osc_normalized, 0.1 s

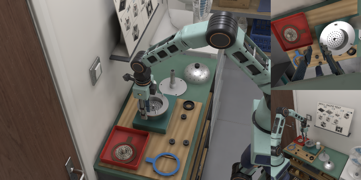R 538 -19 1011, 0 0 -100, -11 -99 0, 33. Base. Camera 257 1007 2188, 21 -68 -70, -97 -22 -8

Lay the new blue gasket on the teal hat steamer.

[-0.022, 0.136, -0.023, 0.000, 0.000, 0.000, 0.52, 0.000, 0.000, 0.000]
